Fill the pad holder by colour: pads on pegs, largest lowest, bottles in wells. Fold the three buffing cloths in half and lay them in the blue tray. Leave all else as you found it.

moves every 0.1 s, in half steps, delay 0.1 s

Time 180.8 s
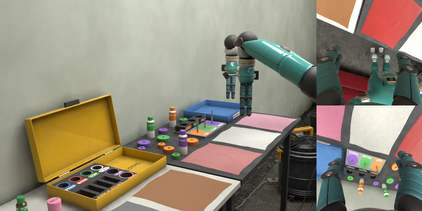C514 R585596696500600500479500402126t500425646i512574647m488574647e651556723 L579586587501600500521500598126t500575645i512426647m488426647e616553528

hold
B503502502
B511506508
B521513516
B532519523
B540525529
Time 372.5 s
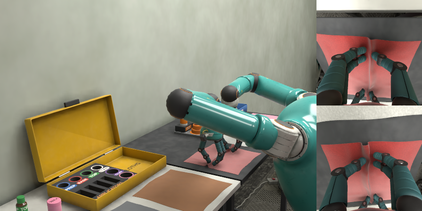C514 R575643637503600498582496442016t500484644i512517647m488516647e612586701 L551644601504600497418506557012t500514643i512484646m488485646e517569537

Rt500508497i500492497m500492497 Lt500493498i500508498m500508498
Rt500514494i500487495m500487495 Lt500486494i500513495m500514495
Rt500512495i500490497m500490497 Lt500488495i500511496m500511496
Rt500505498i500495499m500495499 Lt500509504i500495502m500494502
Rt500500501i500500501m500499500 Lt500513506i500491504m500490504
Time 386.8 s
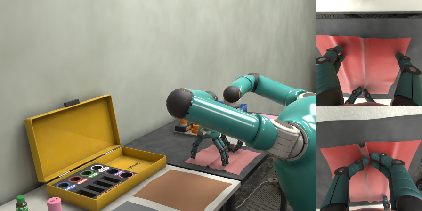C514 R576644636502600498582498443003t500491644i512511646m488511646e612586702 L549642602502600499419503558124t500572645i512431646m488432647e518568536

L513502491
L509508496
L503512499
L500514500
L500512500
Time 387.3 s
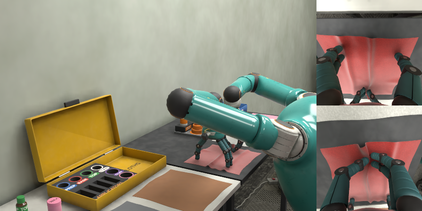C514 R576644636502600498582498443003t500491644i512511646m488511646e612586702 L552643600502600499419502558122t500570645i512431646m488432647e518568536

hold
L500504500500500500500t500500501
hold
Lm500499500
hold
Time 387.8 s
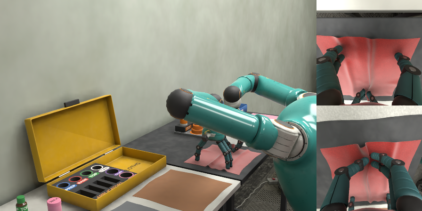C514 R576644636502600499582498443003t500491644i512511646m488511646e612586702 L552644600501600499419502558122t500570646i512431646m488432647e517569536

hold
Lt500496501i500504501m500502501
Lt500487503i500511503m500510502
Lt500478504i500517504m500517504
Lt500475503i500518503m500519503
Lt500471502i500521502m500520502
Lt500473500i500519501m500519501
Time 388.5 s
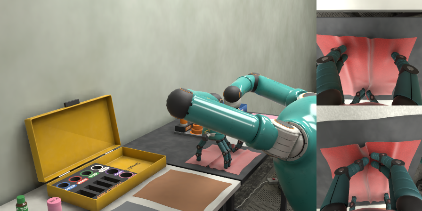C514 R576644636502600498582498442003t500491644i512511646m488511646e612586702 L551643601501600500419501558098t500558648i512443649m488443649e518569536

Lt500476499i500517500m500517500
Lt500482498i500513499m500513499
Lt500488497i500510498m500510498
Lt500495498i500506498m500506498
Lt500499498i500503498m500503498
